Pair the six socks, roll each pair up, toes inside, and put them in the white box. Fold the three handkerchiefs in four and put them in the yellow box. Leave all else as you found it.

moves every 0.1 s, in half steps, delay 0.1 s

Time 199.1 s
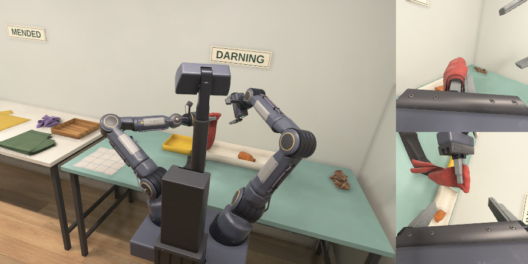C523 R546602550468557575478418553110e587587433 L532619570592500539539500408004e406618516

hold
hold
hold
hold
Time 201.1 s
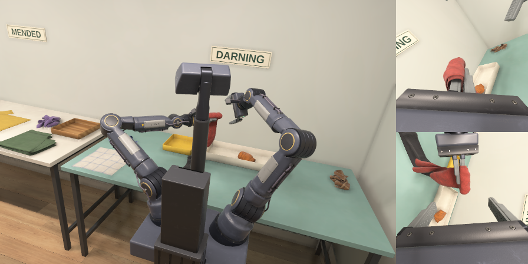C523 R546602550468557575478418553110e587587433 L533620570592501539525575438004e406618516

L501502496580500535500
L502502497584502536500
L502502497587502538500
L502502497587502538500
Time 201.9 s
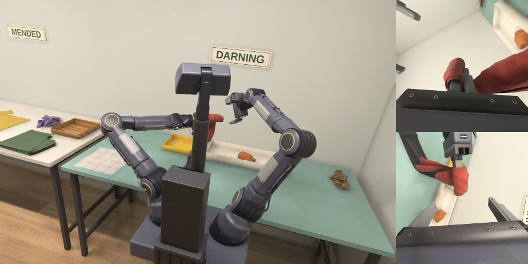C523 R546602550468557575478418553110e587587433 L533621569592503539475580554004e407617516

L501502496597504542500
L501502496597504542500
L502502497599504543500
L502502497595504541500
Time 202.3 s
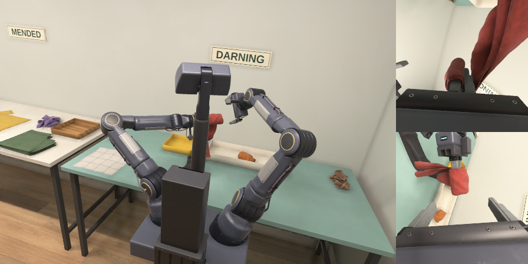C523 R546602550468557575478418553110e587587433 L533622569592504539461517590004e408616515

L502502497595506541500
L501502496592506539500
L502502497589504539500
L502502497587504538500
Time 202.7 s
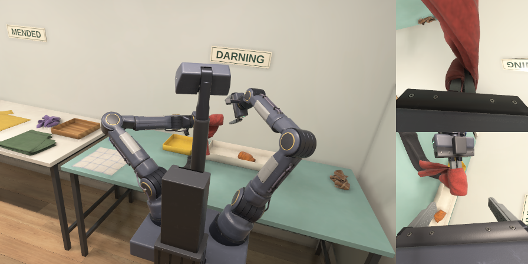C523 R546602550468557575478418553110e587587433 L534623569592505539470446579004e408616515

L502502497581504536500
L501502496580506535500
L501502496575506532500
L501500498570504529500
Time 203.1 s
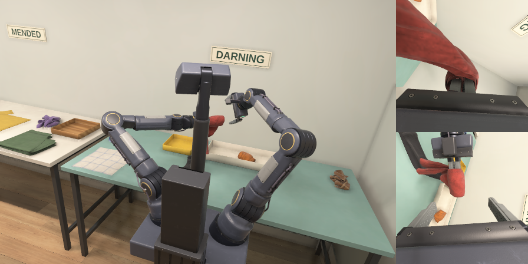C523 R546602550468557575478418553110e587587433 L534623568592506539492406534004e408615515

L501500498563504527500
L501500496559504527500
L501500496554504523500
L502500497546502521500
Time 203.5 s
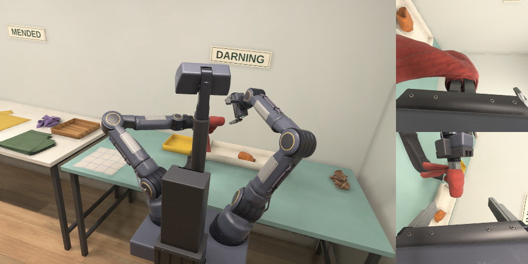C523 R546602550468557575478418553110e587587433 L534624568592507539512401490004e409615515

L501500498540502516500
L499500497533502515500
L499500497526502512500
L501498496521502509500
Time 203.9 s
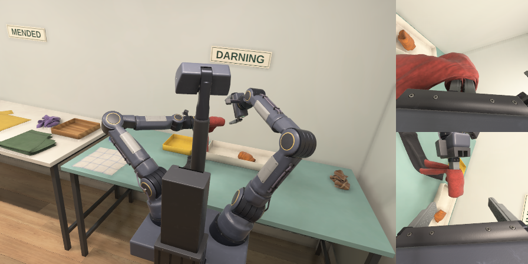C523 R546602550468557575478418553110e587587433 L534624569592507539522409464004e409614515

L502498497513502506500
hold
L499498497502500501500
L499498497
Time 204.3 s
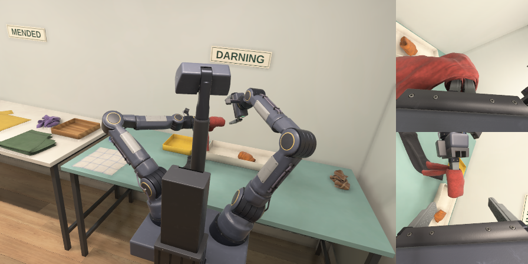C523 R546602550468557575478418553110e587587433 L535624568592507539525413457004e409614515

hold
hold
hold
hold
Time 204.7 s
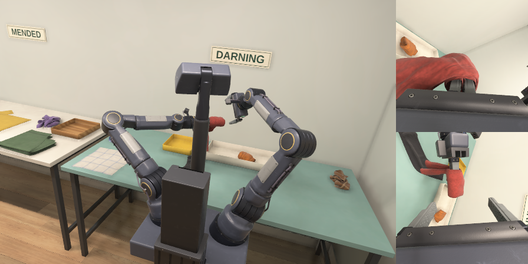C523 R546602550468557575478418553110e587587433 L534624568592507539525413457004e409614515

hold
hold
hold
hold
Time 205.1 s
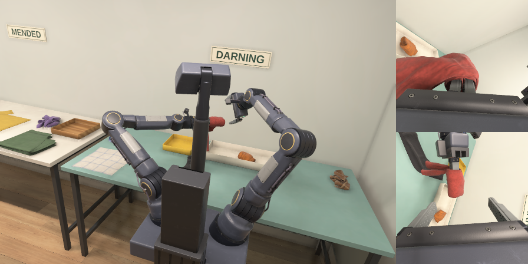C523 R546602550468557575478418553110e587587433 L534624568592507539525413457004e409614515

hold
hold
hold
hold
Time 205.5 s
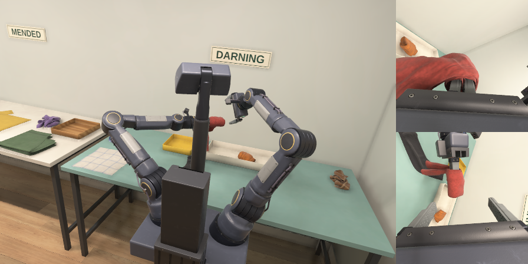C523 R546602550468557575478418553110e587587433 L534624568592507539525413457004e409614515

hold
hold
L502502497508500503500
L506508494525502514500
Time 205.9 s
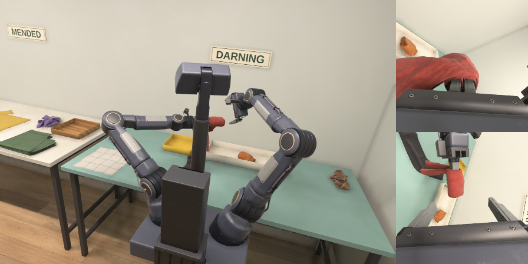C523 R546602550468557575478418553110e587587433 L534624568592507539525414456004e409614515

L510518492545506527500
L512526489564508537500
L513532487576510545500
L513532487579512547500
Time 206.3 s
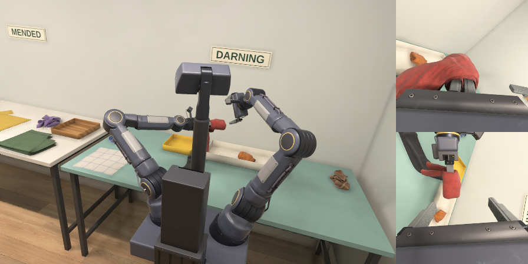C523 R546602550468557575478418553110e587587433 L537629567591512539538441429004e411612515

L510528488576514545500
L507524490564512537500
L504514493540508524500
L502506497518504512500
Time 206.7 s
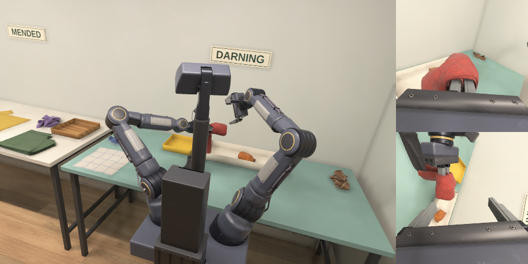C523 R546602550468557575478418553110e587587433 L539634565590520539540495409004e415607513

L499500497
hold
hold
hold
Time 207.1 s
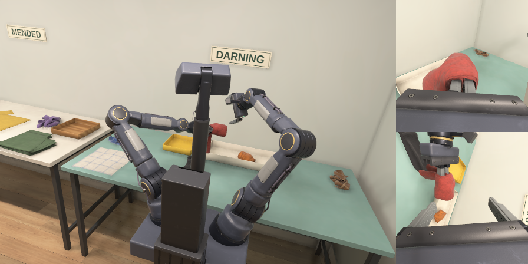C523 R546602550468557575478418553110e587587433 L539635565590521538539500408004e416606512

hold
hold
hold
hold
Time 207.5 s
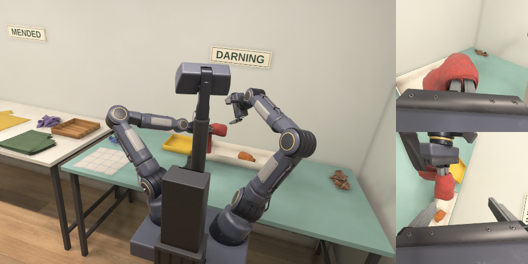C523 R546602550468557575478418553110e587587433 L539635565590521538539499408004e416606512

hold
hold
hold
hold
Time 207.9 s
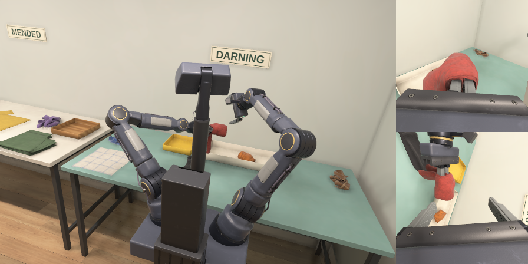C523 R546602550468557575478418553110e587587433 L539635565590521538539499408004e416606512

hold
hold
hold
hold
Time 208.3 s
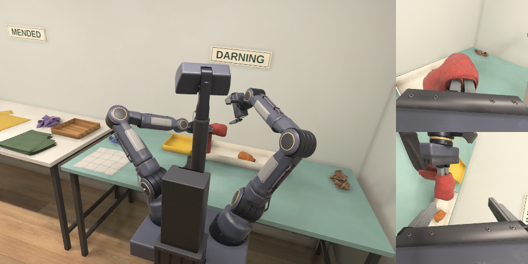C523 R546602550468557575478418553110e587587433 L539635565590521538539499408004e416606512

hold
hold
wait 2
L499498497522506510500
L499498497544510517500
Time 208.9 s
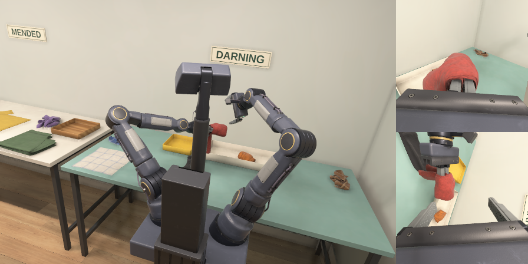C523 R546602550468557575478418553110e587587433 L539635565590521538539501408004e416606512

L498498499553512521500
L499500497552512522500
L499498497552512522500
L499498497552512522500
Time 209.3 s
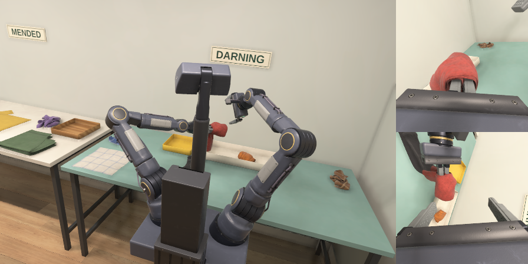C523 R546602550468557575478418553110e587587433 L538635565590521538528540413004e415607513

L499498497552512522500
L501498498552512522500
L501498498552512522500
L499500497552512522500
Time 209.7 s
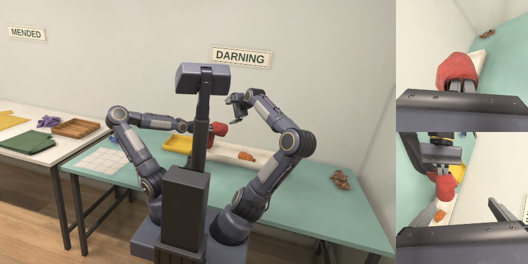C523 R546602550468557575478418553110e587587433 L538635565590521538512573432004e415607513

L499498497553512521500
L499498497553512521500
L499498497552512522500
L499500497551510521500
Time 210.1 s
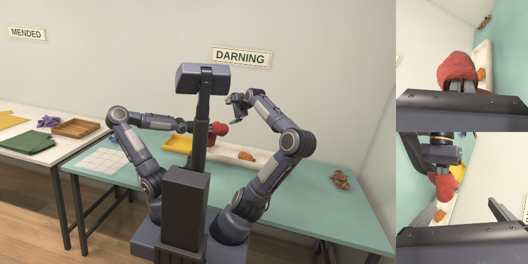C523 R546602550468557575478418553110e587587433 L538635565590521538494593464004e415607513

L501498498551512521500
L502498497552512522500
L499498497552512522500
L499498497552512522500
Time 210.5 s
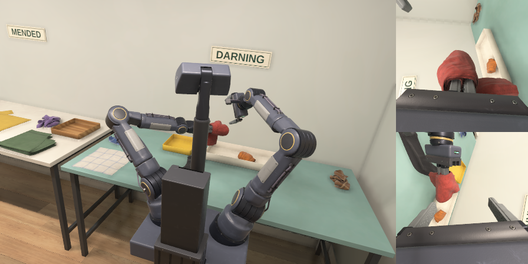C523 R546602550468557575478418553110e587587433 L539635565590521538477597501004e415607513

L499498497552512522500
L499498497552512522500
L499500497552512522500
L499500497551512521500
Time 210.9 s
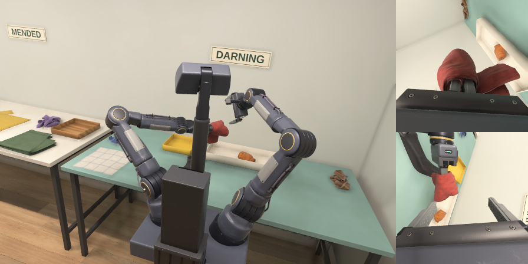C523 R546602550468557575478418553110e587587433 L538635565590521538464585539004e415607513

L499498497553512521500
L499498497553512521500e505490492
L501498498552512522500
L501498498551512521500
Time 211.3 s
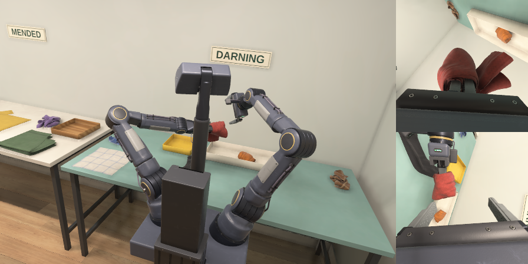C523 R546602550468557575478418553110e587587433 L538635565590521538457558570004e416606512

L499498497552512522500e500498500
L499498497552512522500
L499498497552512522500e500500500
L501498498552512522500e510486488
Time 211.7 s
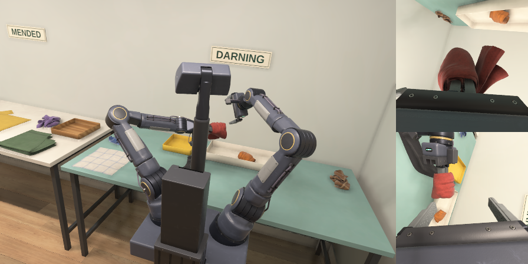C523 R546602550468557575478418553110e587587433 L538635565590521538458520588004e416606512

L499500497551512521500e505492492
L499498497552512522500
L499498497553512521500
L499498497552512522500
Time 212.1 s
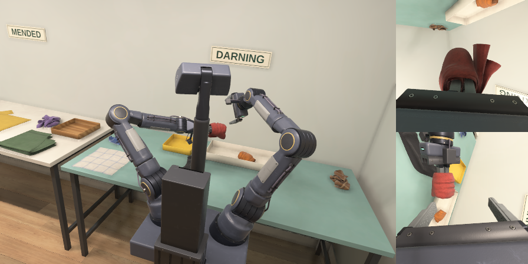C523 R546602550468557575478418553110e587587433 L538635565590521538465480592004e417604511

L499500497552512522500
L502498497552512522500
L501498498552512520500
L498498499552512522500
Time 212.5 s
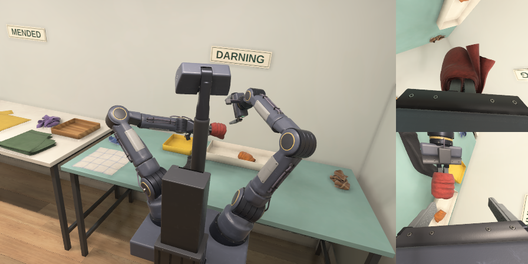C523 R546602550468557575478418553110e587587433 L539635565590521538479443580004e415606512

L499500497552512522500
L501498496552512522500
L499498497552512522500
L499498497552512522500
